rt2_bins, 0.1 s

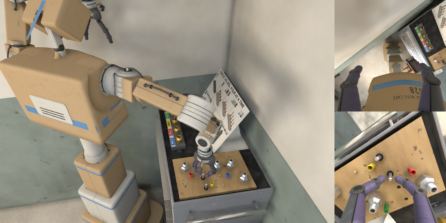R 76 -568 51, 0 0 -100, 0 100 0, 21, tips 0 -19 146, 0 18 147. L 296 60 535, 0 0 -100, 0 -100 0, 126, tips 0 75 146, 0 -74 147. Base. Camera -552 -729 941, 69 36 -63, 42 -91 -6

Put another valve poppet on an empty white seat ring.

0 128 128 128 128 128 128 213 128 128 128 128 128 128 128 128 128 128 128 128 0 128 128 128 128 128 128 128 128 128
